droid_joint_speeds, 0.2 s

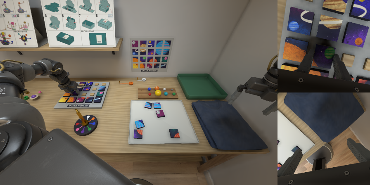R joints 124 20 -125 84 -72 34 149, 589 -232 271, 0 0 -100, 0 -100 0, 110. L joints 100 80 -125 62 -54 9 -74, 413 783 40, 21 12 -97, 49 -87 0, 45. Torso joints 709. Base. Head 29 43. Camera 123 40 611, 64 35 -68, 48 -88 0

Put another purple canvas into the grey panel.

[-0.01, -0.02, -0.01, -0.03, 0.00, 0.01, -0.01, 0.00, -0.11, -0.05, -0.02, -0.07, 0.10, 0.07, 0.02, 0.49, 0.000, 0.000, 0.000, 0.00, 0.00, 0.00]
